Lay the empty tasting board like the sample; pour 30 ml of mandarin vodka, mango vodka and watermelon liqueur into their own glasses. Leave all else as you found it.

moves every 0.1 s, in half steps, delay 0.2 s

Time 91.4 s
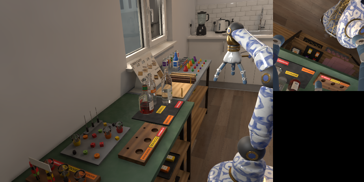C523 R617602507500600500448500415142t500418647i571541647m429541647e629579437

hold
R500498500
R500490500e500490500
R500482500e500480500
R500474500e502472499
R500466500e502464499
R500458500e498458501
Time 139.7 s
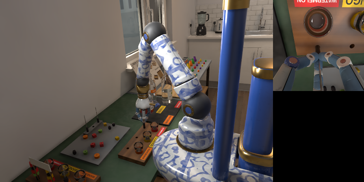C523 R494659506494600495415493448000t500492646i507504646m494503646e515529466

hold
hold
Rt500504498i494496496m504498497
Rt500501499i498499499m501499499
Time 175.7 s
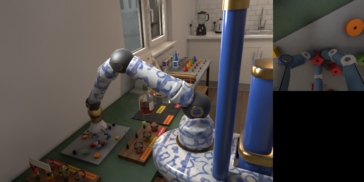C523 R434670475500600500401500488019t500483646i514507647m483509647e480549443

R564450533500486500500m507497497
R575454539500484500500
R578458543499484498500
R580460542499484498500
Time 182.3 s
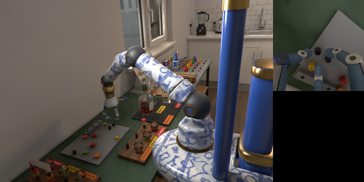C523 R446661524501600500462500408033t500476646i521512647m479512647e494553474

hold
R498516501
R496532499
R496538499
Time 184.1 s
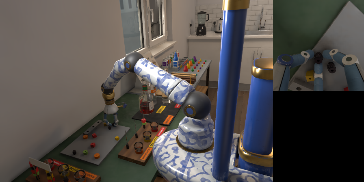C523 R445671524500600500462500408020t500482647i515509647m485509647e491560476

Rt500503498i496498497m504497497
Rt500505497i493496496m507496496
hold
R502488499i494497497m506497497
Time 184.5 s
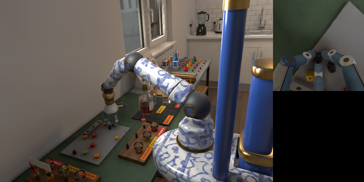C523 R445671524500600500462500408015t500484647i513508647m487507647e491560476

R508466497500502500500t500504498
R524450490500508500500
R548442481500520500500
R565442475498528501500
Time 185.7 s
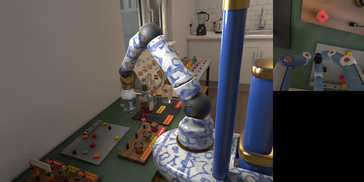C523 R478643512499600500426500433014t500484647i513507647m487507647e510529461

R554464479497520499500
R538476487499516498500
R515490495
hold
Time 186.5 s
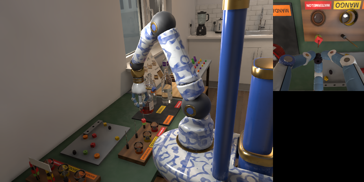C523 R492634507500600500414500448014t500484647i513507647m487507647e523519451

R514518491
R507516495
R502516499
R498516501
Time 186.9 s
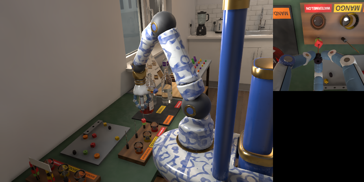C523 R494637505500600500414500448014t500484647i513507647m487507647e523519452

R500518500
R500524500
R500532500
R500540500
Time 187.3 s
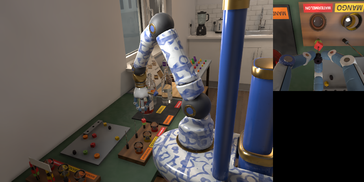C523 R494641506500600500414500448014t500484647i513507647m487507647e521520453

R500540500
R500534500
R500522500
R500510500
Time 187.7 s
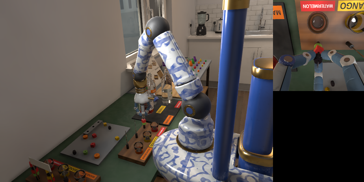C523 R494649506500600500414500448014t500484647i513507647m487507647e518524458

hold
hold
Rt500503499i496497498m504498498
Rt500501499i499499499m501499499
Rt500499500i501500500m499500500
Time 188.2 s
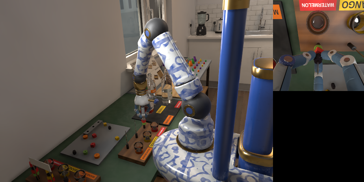C523 R494651506500600500414500448014t500484647i513507647m487507647e516525460

Rt500499500i501501500m499501500
Rt500498500i501501500m498501500
Rt500497500i502501500m498501500
Rt500495500i505503500m495503500
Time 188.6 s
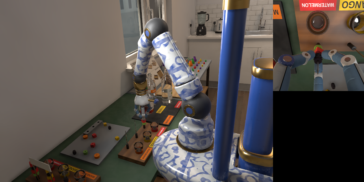C523 R494651506500600500414500448017t500483647i514508647m486508647e516525459

Rt500491500i509505500m491505500
Rt500493500
Rm495503500
hold
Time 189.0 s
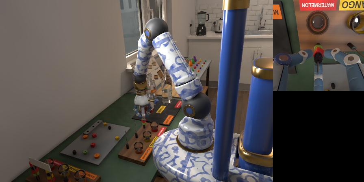C523 R494651506500600500414500448031t500476647i520511647m480511647e516525459

hold
R500498500
R500496500
R500490500
R500470500
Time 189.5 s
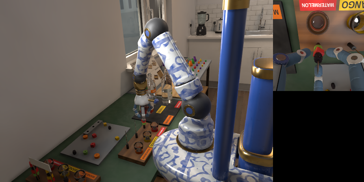C523 R494651506500600500414500448038t500473647i524513647m477513647e517525459

R497448499
R482436498500502500500
R461438497498504501500
R433470496498508501500e476504485
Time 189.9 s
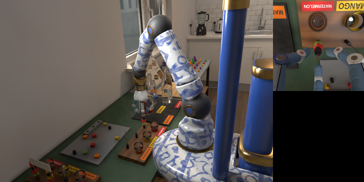C523 R494643505500600500414500449038t500473647i524513647m477513647e519522456

R411508493500510500500
R402528492499512498500
R404534491500512500500
R404536491501512502500
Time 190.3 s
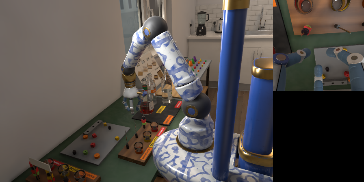C523 R477639504500600500411500454038t500473647i524513647m477513647e515523452

R402536492501512502500
R404536491501512502500
R402536492501512502500
R402536492501512502500
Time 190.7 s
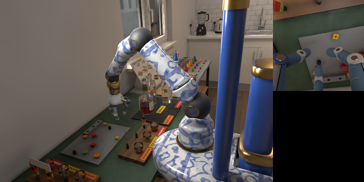C523 R456647502501600499407500463038t500473647i524513647m477513647e501532454

R404536493501512502500
R406534492501512502500
R406534492501512502500
R420530494501510502500
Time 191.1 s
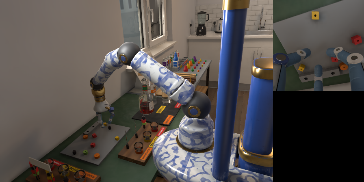C523 R435655499501600499404501472038t500473647i524513647m477513647e487545455

R437524495501508502500
R468512499
R492504501
hold
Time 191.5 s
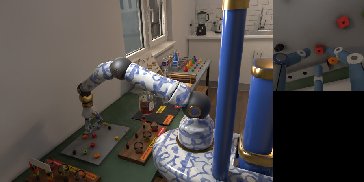C523 R419661497501600499402501479038t500473647i524513647m477513647e478560456

R500500500501500502500
hold
hold
R502514499e494508494
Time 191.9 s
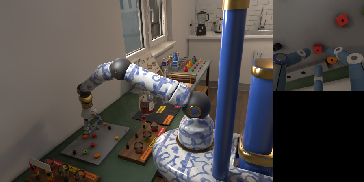C523 R418661498500600500402500479038t500473647i524513647m477513647e478561456

R502530499
R502538499
R503536501
R502528499500498500500
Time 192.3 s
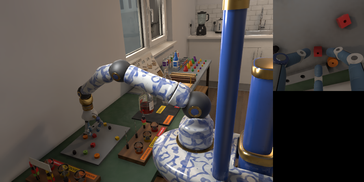C523 R419665497500600500402500479038t500473647i524513647m477513647e477562455

R500518500
R500508500
hold
hold
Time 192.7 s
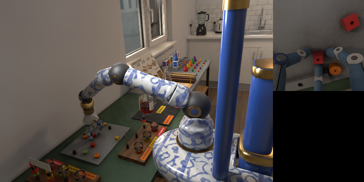C523 R419671498500600500402500478038t500473647i524513647m477513647e475566456

hold
Rt500506500i495497500m505497500
hold
Rt500506500i495497500m505497500
Rt500506500i495497500m505497500
Rt500505500i495497500m505497500
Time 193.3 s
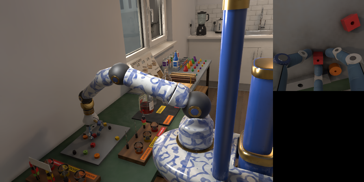C523 R419671497500600500402500478030t500478647i521512647m480512647e475566456

Rt500506500i495497500m505497500
Rt500502499i497499499m502499499
Rt500505497i493496496m506496496
R504488501m506497496
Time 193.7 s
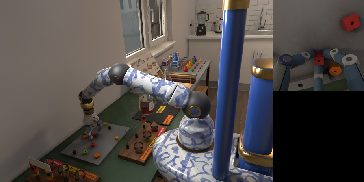C523 R419671497500600500402500478021t500482648i517510648m484509648e475566456

R511464502t500504498i495497497m505498497
R535446505500496500500
R568446508500490500500
R589452511500488500500i495496498m504498499
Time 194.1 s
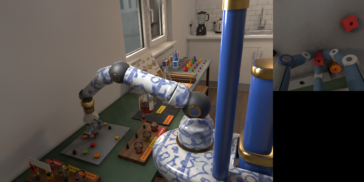C523 R420667498500600500402500478020t500483646i516510647m484509646e477563456

R597456511499488498500m505497499
R599458510499488498500i494496497m505497498
R601458511499488498500t500504498m506497497
R599460512499488498500
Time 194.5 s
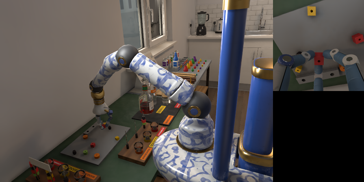C523 R438656500499600500405499470020t500483646i516510647m484509647e487546456

R599460510499488498500t500505498i494496497
R599460510499488498500
R599458512499488498500
R599460512499488498500
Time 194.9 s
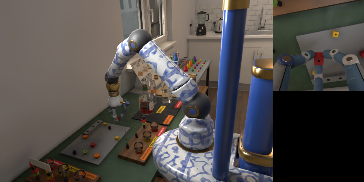C523 R459647503499600500408499461020t500483646i516509647m485509646e501532456

R599460510499486498500e558464484
R590464509499488498500
R573470509499492498500
R549480506499494498500
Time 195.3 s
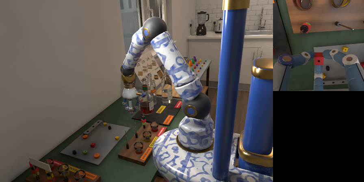C523 R481638505499600500412499452020t500483646i516509647m485509646e516523453

R522490503t500504499i495496498m504498499
Rt500503499
R500500500499500498500
hold
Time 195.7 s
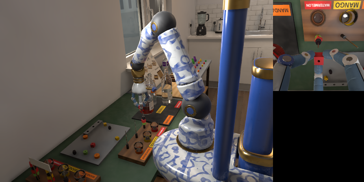C523 R492634507499600500414499448020t500483647i516509647m485509646e523519451

R504506499
R513514494
R514518493
R508516497
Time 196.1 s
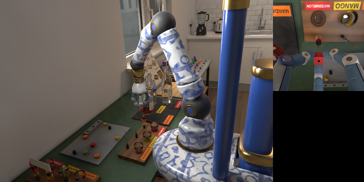C523 R493634507500600500414500448020t500482647i517509647m484509647e522519451

R502516499
R500516500
R500520500
R500526500
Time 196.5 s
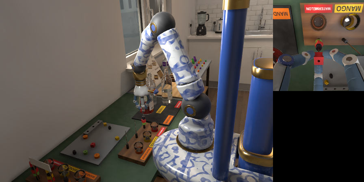C523 R495638506500600500414500448020t500482647i517509647m484509647e522520453

R501528502
R500528500
R500522500
R500510500
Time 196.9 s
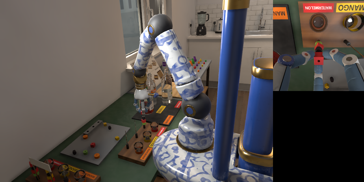C523 R495643506500600500414500448020t500482647i517509647m484509647e520522455

hold
hold
Rt500502499i498498499m502499499
Rt500501500i499500500m501500500
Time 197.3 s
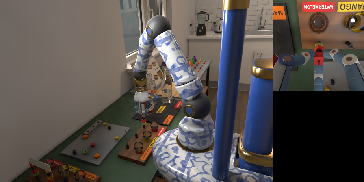C523 R495646506500600500414500448020t500482647i517509647m484509647e518523457

Rt500499500i501501500m499501500
Rt500498500i501501500m498501500
Rt500497500i502501500m498501500
Rt500497500i502501500m497501500
Rt500493500i506503500m494504500
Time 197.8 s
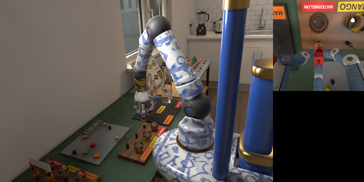C523 R495646506500600500414500448023t500481647i518510647m483510647e518523457

Ri505503499
hold
hold
hold
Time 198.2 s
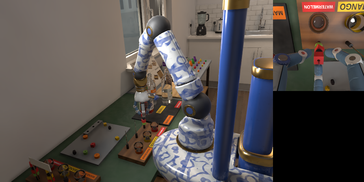C523 R495646506500600500414500448035t500475647i522512647m478513647e518523457

hold
R500498500
R500496500
R500482500
R500458500
R480450492
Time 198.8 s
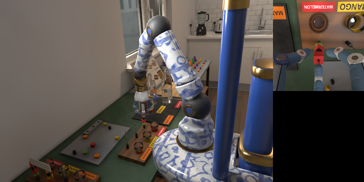C523 R495646506500600500414500448038t500473647i524514646m477514647e519523457

R449464480500498500500
R422488472500494500500
R412512467500494500500
R410526466500494500500
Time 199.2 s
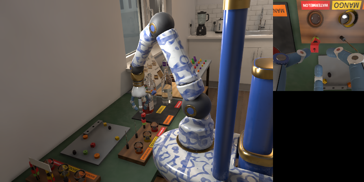C523 R490637504500600500415500448038t500473647i524514646m477514647e521520452

R409532464500494500500
R411534463501494502500
R412532465499494503500e443532494
R410532466499492503500
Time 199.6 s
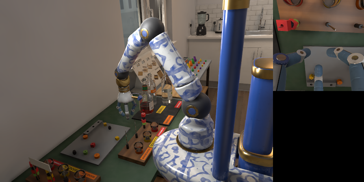C523 R470642496501600500417501444038t500473647i524514646m477514647e510524451

R410534466501492502500
R412534465501494502500
R412532467501494502500
R412532465501494502500
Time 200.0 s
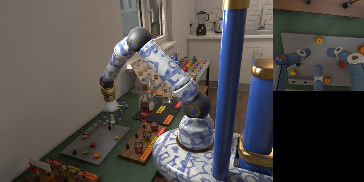C523 R450650487500600500421500439038t500473647i524514646m477514647e497532450

R409532464501494502500
R419530469501494502500
R436524476501496502500
R458516483501496502500
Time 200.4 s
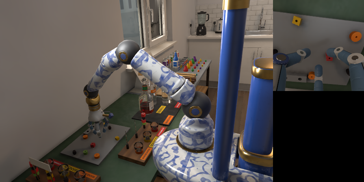C523 R431657479501600500423500436038t500473647i524514646m477514647e486543447

R483506493
hold
hold
hold
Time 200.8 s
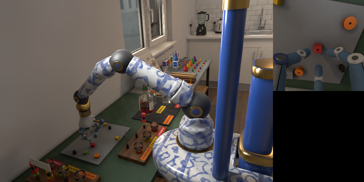C523 R421661475500600500425500434038t500473647i524514646m477514647e480550446

R503514501
R504530501
R502538499500498500500
R502536499
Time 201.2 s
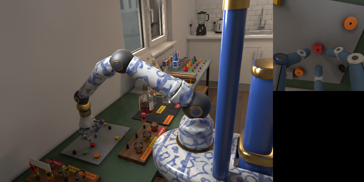C523 R421662475500600500425500434038t500473647i524514646m477514647e480550446

R503528501500498500500
R501516502
R500508500
hold
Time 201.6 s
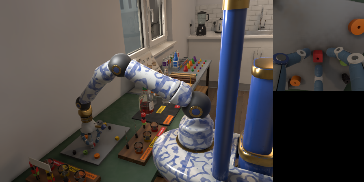C523 R422670475500600500426500433038t500473647i524514646m477514647e478554448

hold
hold
Rt500506499i496498500m505497499
hold
Rt500506500m505497500
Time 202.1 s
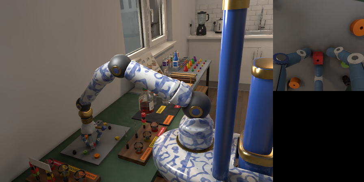C523 R422671475500600500426500433038t500473647i524514646m477514647e478555448

Rt500504500i496498500m504497500
Rt500504500i496498500m504497500
Rt500505500i496498500m505497500
Rt500505500i496498500m505497500
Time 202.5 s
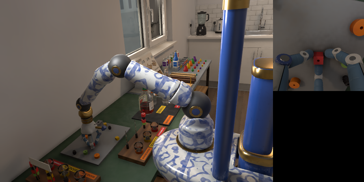C523 R422671475500600500426500433027t500480647i520511646m482511647e478555448

Rt500501499i498498499m503499499
Rt500503498i494496497m506497497
Rm506497496
R504486501m505497497
